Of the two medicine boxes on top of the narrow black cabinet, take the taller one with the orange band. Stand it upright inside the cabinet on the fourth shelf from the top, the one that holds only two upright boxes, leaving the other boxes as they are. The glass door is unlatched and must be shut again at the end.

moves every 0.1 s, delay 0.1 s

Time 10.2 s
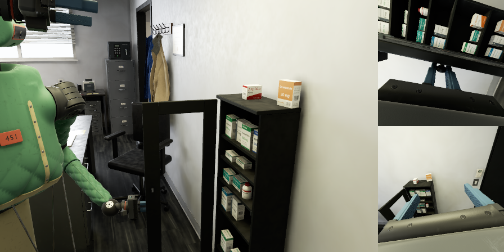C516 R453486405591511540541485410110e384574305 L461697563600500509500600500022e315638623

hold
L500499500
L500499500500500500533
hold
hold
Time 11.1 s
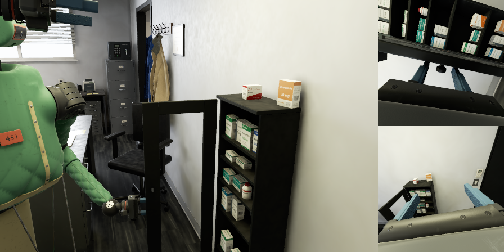C516 R453485405591511540541485410110e384574305 L461697563600500509500600500055e315638623

L489500500
L479498498500499500500
L467493494499498500500
L461487485495496499500
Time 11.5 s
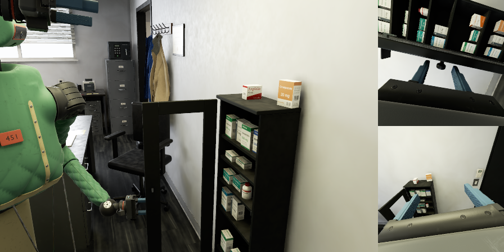C516 R453485405591511540541485410110e384574305 L455697563600500510500600500055e309635621

L467479471488492498500e469503472
L480473462482490497500
L495470459480489497500
L508468461480490498500
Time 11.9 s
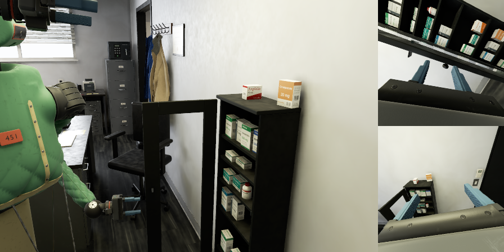C516 R452485405591511540541484410110e384574305 L443688550598501521504598480055e297640606

L519466463479491498500
L526466468480492497500
L532464471480492497500e517544448
L534465476482492497503e525544450
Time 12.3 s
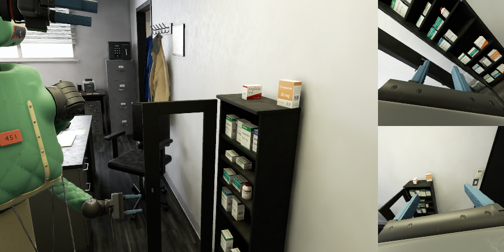C516 R452486405591511540541485410110e384574305 L452674534594506534511588453055e299656583

L537465478483493497500
L538464480485494497507
L539463482485494497500
L539464484486495498504
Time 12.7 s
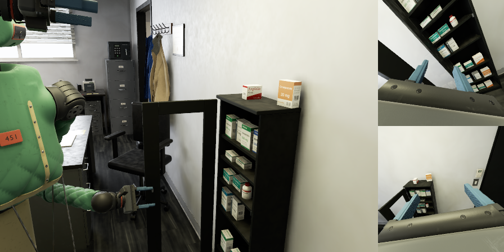C516 R452486405591511540541485410110e384574305 L468659525590511541521573435062e313674562

L540461485487495498500
L538461487488495498504
L537460488488496498500e569527460
L536459489488497499505e574522466
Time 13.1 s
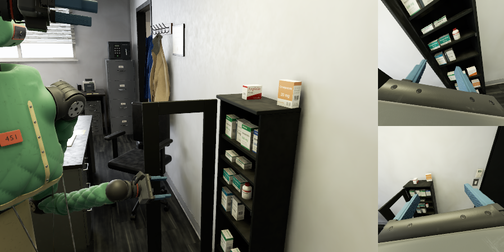C516 R452486405591511540541485410110e384574305 L485643518587517546528559424070e338687542

L536457491489497499500e573516459
L535457492489497499505e570510451
L534455491489497499500e572505449
L533454492490497499505
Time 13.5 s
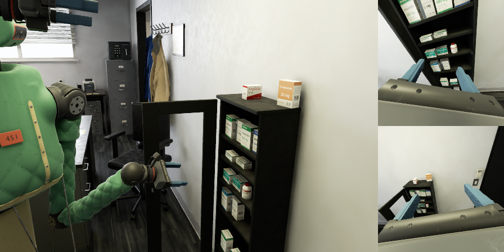C516 R452486405591511540541485410110e384574305 L501625513586524546532545417080e368691523

L533453493490498499500
L532453495490498500505
L531454496491498500500
L531452496492499500505
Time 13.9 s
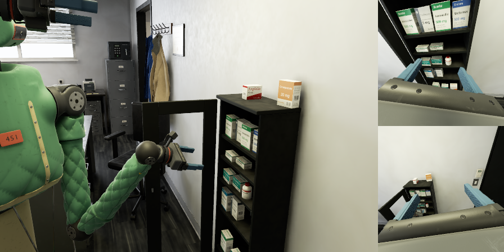C516 R452486404591511540541485410110e384573305 L516605510584530545535533412090e398687503

L530451496492499500500e570473463
L530451498492498500504e568469467
L531450498492498499500e566464468
L531451498492498500504e560461470
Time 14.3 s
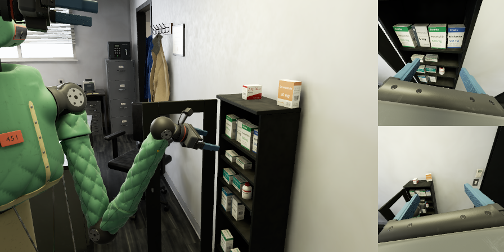C516 R452486405591511540541485410110e384573305 L529585508583535543537522410099e427674488

L531451498492499500500e558457473
L531452500493498500504e553456477
L532453501494498500500e550455480
L534454501494498500503e548453483
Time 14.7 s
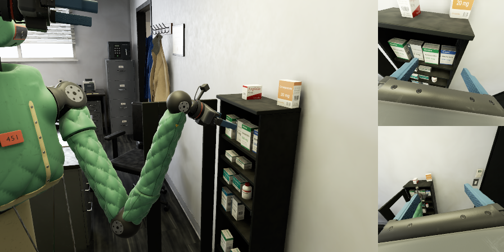C516 R452486405591511540541485410110e384573305 L543565506582540541540512409107e451654477

L535457501494497501500e544454488
L538459503494497501500
L541461505495497501500
L543466507496497501500
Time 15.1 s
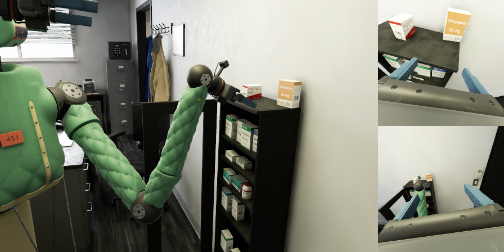C516 R452486405591511540541485410110e384573305 L560547506579545541543505410110e469633473

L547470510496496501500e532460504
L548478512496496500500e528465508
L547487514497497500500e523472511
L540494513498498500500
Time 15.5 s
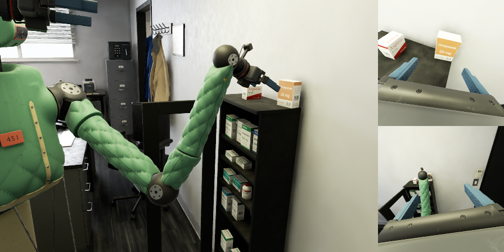C516 R452486405591511540541485410110e384573305 L580536510576549543549501413110e482617475

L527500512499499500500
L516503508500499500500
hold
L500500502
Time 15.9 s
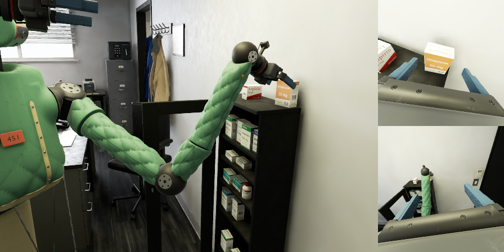C516 R452486405591511540541485410110e384573305 L591536513574550544551500414110e484614477

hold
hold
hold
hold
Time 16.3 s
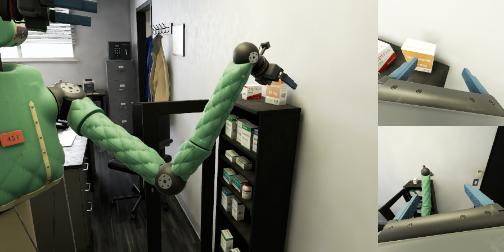C516 R452486405591511540541485410110e384573305 L591536513575550544551500414110e484614478

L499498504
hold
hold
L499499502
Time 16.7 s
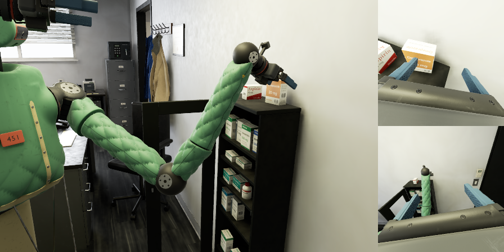C516 R452486405591511540541485410110e384573305 L591536514575550544551500414110e484614478

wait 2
L497499506
L494500511
L491501519
L490503526499498500500
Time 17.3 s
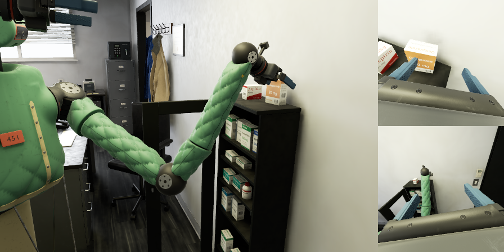C516 R452486405591511540541485410110e384573305 L589536516575550544550500414110e484616479

L495507531e502509515
L502511532500498500500e503510518
L509513527e502509515
L513511519e502505511
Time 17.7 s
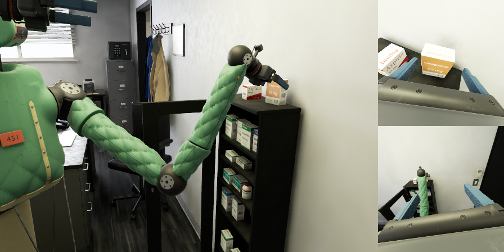C516 R452486405591511540541485410110e384573305 L589540529574550545553500415110e485619485

L512508512
L509506508
L504503505
L501500503
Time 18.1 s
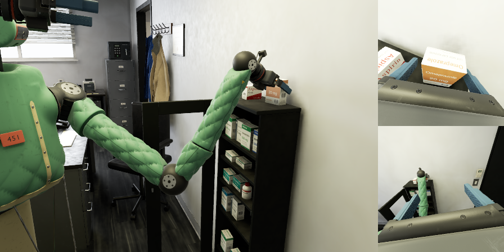C516 R453486405591511540541485410110e384573305 L594544533573550546553500415110e486620488

hold
L499498501500500500460
hold
hold
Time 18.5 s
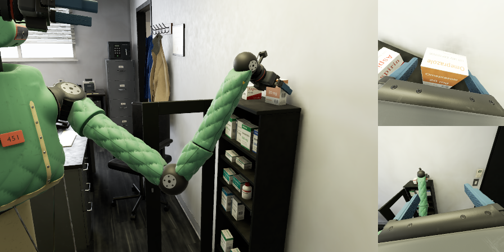C516 R452486405591511540541485410110e384573305 L594544533573550546553500415093e486620488

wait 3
L499499502500500500495
hold
L497494499
L494488496
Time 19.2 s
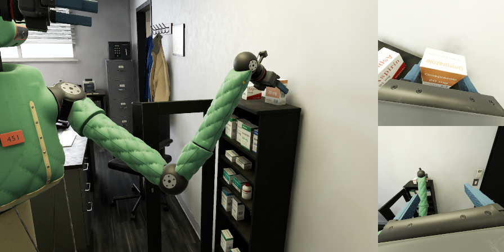C516 R452486405591511540541485410110e384573305 L594544533573550546553500415073e486619487

L490481486499501500500
L487477474e500487484
L484477460499502501500e497487479
L484481452498502501500e494489474
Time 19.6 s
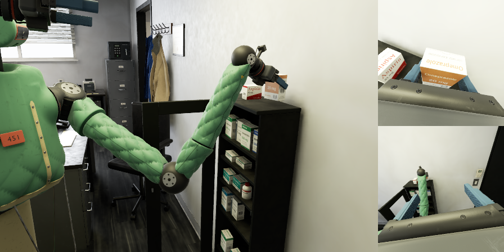C516 R452485405591511540541485410110e384573305 L590537525574551544552500414073e486614481

L484488447498503501500e490492470
L484494446498503501500e486497470
L484501447498503501500e482502472
L483508449498503501500e479508473
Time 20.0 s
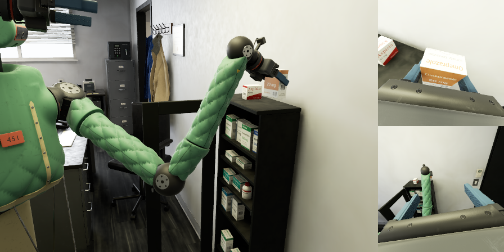C516 R452486404591511540541485410110e384573305 L583532501575553540548498412073e480612469

L480519453499503501500e475517476
L478528460499502501500e471525480
L477536470500502501500e468532486
L477543480500502501500e467538492
